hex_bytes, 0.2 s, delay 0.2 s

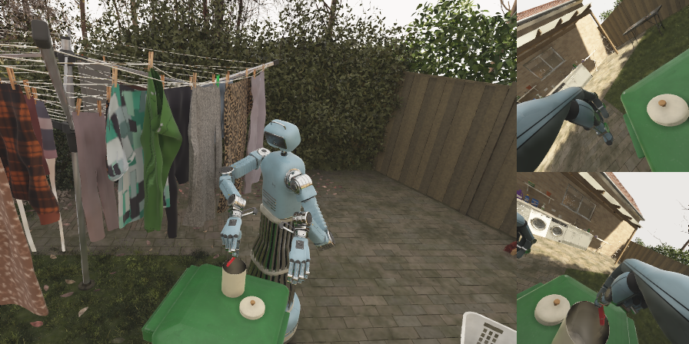R -26 850 1045, 17 96 -22, -18 -19 -97, 0, tips 17 78 126, 18 93 127, 7 72 70, -10 65 58, -22 62 51. L 219 888 977, 0 100 0, 13 0 99, 39, tips 16 -62 127, 25 -117 127, 7 -117 128, -11 -118 123, -27 -121 106. Camera 1942, 3 40 92, 100 -8 0

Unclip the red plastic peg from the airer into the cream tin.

7B57B396E800800800FFF800800800800800800800800800800800800800800800800800800800800800A36800800800800800800800800800800800800800800800
